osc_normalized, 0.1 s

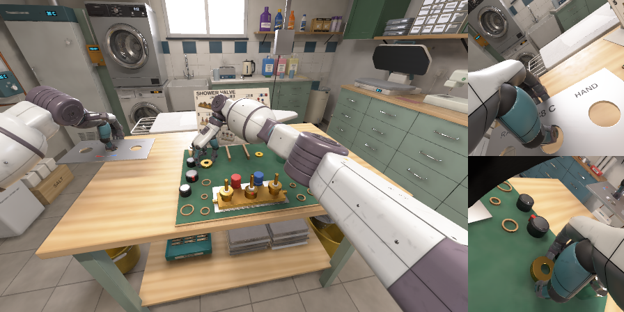R 893 -4 32, 0 0 -100, -42 91 0, 27, tips 21 26 153, 22 93 154, 9 54 86. L 924 345 143, 19 0 -98, -98 0 -19, 50, tips 22 -23 153, 30 -93 155, 6 -94 155. Base. Head -10 33. Camera 239 -15 480, 83 -14 -55, -17 -99 0

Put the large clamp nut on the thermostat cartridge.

[-0.002, 0.002, 0.004, 0.000, 0.000, 0.000, 0.79, 0.000, 0.007, 0.000, 0.000, 0.000, 0.000, 0.000, 0.001, -0.009, 0.000, 0.000, 0.000, 0.000, 0.000, 0.000, 0.41, 0.000, 0.000, 0.000, 0.000, 0.000, 0.000, 0.000, 0.000, 0.000, 0.000, 0.000, 0.000, 0.000, 0.000]
